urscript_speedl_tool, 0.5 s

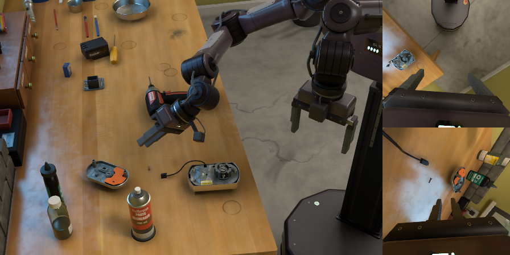R -152 988 1067, -77 63 -13, -45 -67 -60, 22. L 259 804 873, 0 100 0, 81 0 -59, 110. Camera 1070, -2 66 75, 100 3 0

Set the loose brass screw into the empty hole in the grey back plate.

speedl(in_tool([0.036, -0.002, 0.021, 0.91, 0.09, 0.56]), a=5) # right
rq_move(203) # right
speedl(in_tool([-0.001, 0.001, 0.000, 0.00, 0.00, 0.00]), a=5) # left
rq_move(0) # left
